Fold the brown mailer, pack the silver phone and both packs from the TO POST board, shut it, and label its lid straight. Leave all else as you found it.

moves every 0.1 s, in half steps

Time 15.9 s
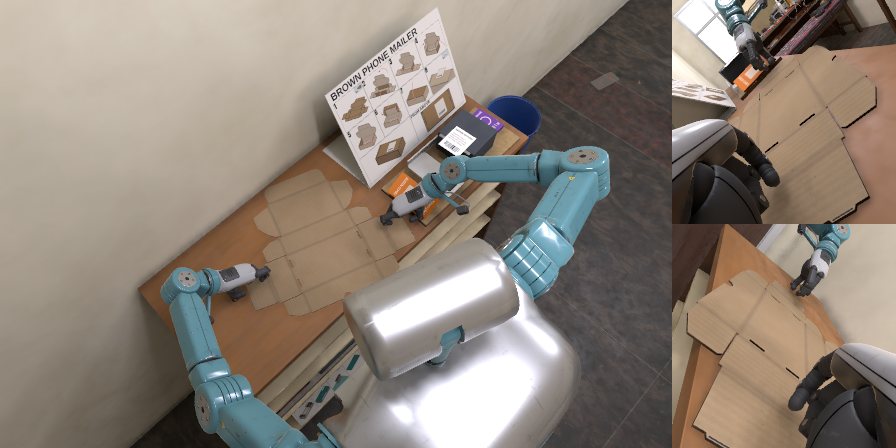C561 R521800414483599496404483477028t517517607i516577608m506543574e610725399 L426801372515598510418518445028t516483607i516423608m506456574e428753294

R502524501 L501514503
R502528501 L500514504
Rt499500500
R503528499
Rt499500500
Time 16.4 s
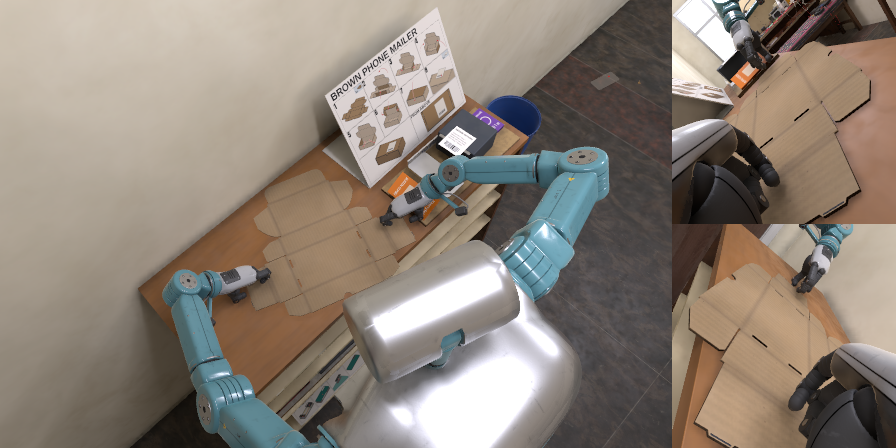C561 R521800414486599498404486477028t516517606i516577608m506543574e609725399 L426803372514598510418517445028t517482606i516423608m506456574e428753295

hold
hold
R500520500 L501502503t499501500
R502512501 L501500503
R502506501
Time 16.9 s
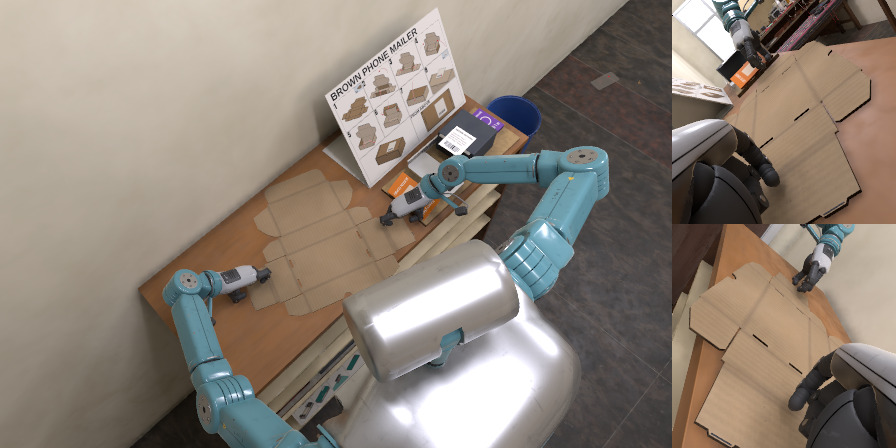C561 R521800414487599498404486477027t516518606i516577608m506543574e609725399 L426803372514599510418517445028t516483606i516423608m506456574e428753294

R500500500 L501500503
R500496500
R500494500t499498500
R499490502
R498488499
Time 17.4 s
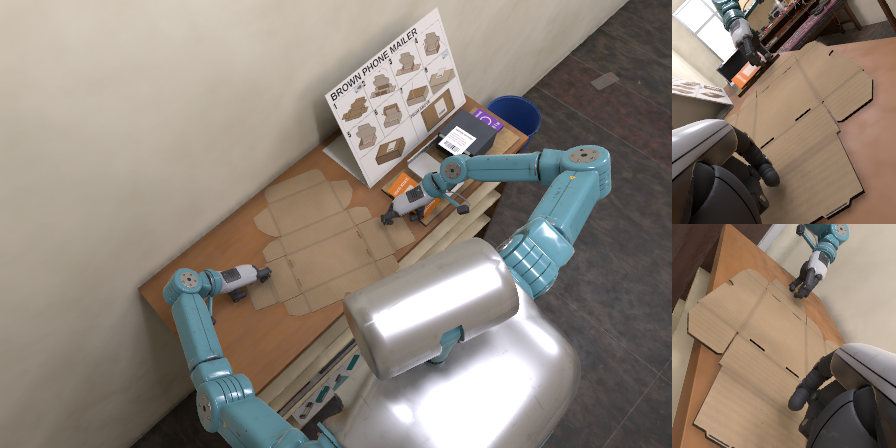C561 R521799414484599496404483477028t516517607i516577608m506543574e610724399 L426803372514599510418517445028t516483606i516423608m506456574e428753294

R497488501499504502500
R499490502499512502500
R500494504500522500500
R501498507500532500500t501500500
R498498508500538500500
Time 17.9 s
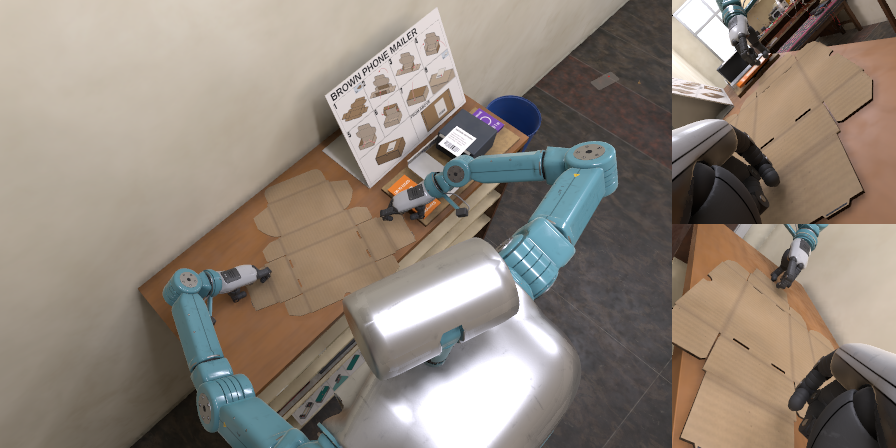C561 R521797415483599499402483492028t516517607i516577608m506543574e612720399 L426803372514598510418517445028t516483606i516423608m506456574e428753294

R498500508500538500500
R498498508500534500500
R497498505499532502500
R499498506500534500500
R498498508500536500500
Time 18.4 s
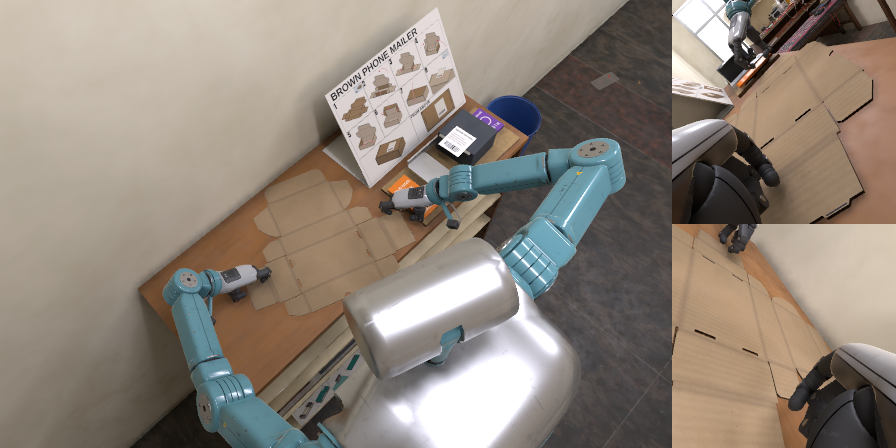C561 R521797417484599504404483523028t516517607i516577608m506543574e613718398 L426803372514598510418517445028t516483606i516423608m506456574e428753294

R498498508500530500500
R497498505501516503500
hold
R500500500500500500500
Lt501500500
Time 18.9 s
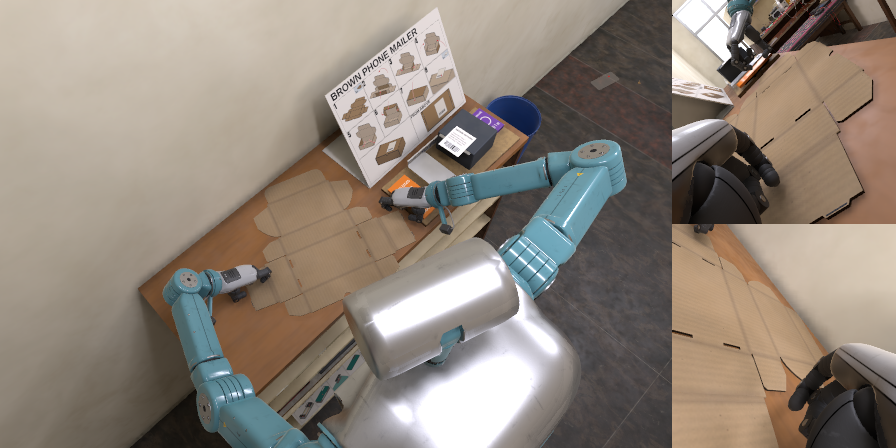C561 R520796418484598506408482536028t516517607i516577608m506543574e613718398 L426803372514598510418517445028t516483606i516423608m506456574e428753294

hold
R500502500
R500512500
R500520500
R500522500
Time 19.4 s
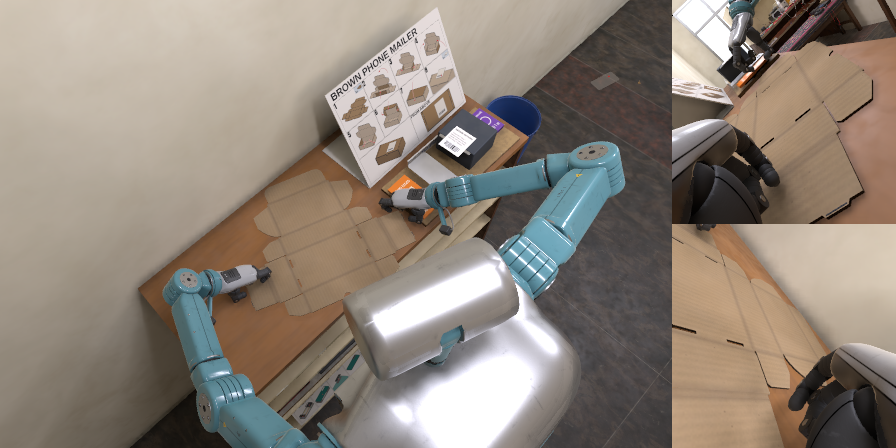C561 R520798418484598506408483535028t516517607i516577608m506543574e613720398 L426803372514598510418517445028t516483607i516423608m506456574e428753294

R500520500
R500518500 Lt499500500
R500514500
R500512500
R500512500
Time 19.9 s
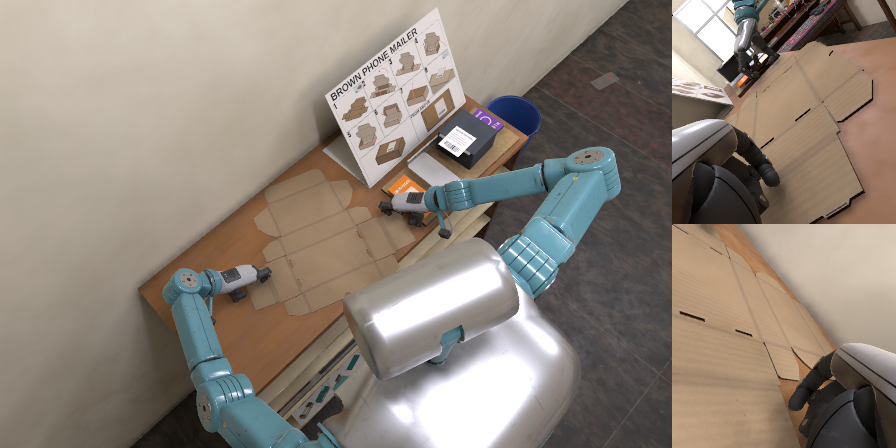C561 R520803418484598506408483535028t516517607i516577608m506543574e613724397 L426803372514598510418517445028t516483606i516423608m506456574e428753294

R500508500
hold
hold
R500506500 L501504503
R500508500 L503508504t501500500
L504508502500502500500
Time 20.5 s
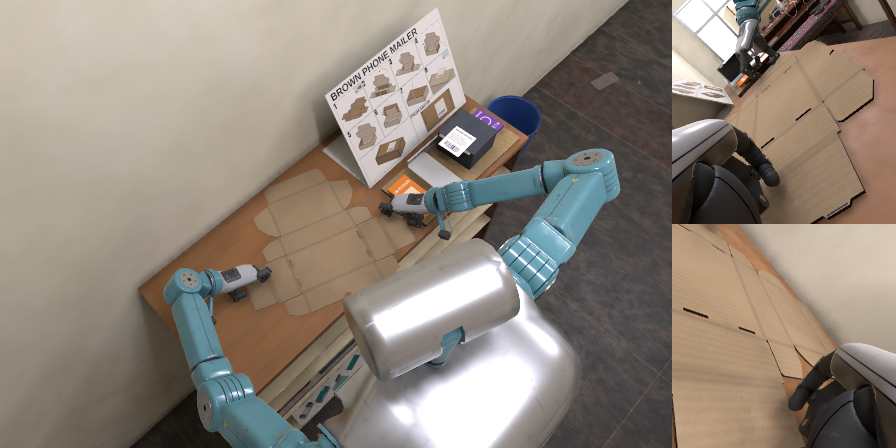C561 R520803418484598506408483535028t516517606i516577608m506543574e612724397 L426803372514599510418517445028t516483606i516423608m506456574e428753295

R502508501
hold
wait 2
R496504500 L505504503
R492502498 L509502504
R491500496 L511500505
